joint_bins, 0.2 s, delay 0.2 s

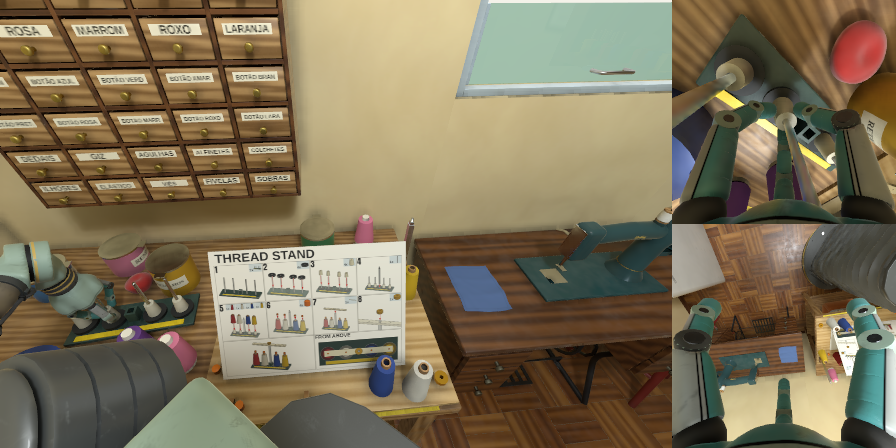R joints 155 56 -114 102 -110 149 76, 336 -336 1405, 0 0 -100, 0 100 0, 142, tips 0 -82 147, 71 41 147, -71 41 147. L joints 130 129 -121 74 -139 89 -44, 89 766 900, 14 12 -98, 85 49 18, 24, tips 0 21 146, 16 -9 146, -18 -10 147. Torso joints 490. Base. Camera 92 50 1535, 63 43 -65, 57 -82 0

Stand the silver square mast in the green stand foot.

128 128 128 128 128 128 128 255 128 128 128 128 128 128 128 128 128 109 123 152 139 131 147 128 67 128 129 128 130 126 128 126 127 128 128 128 128 128
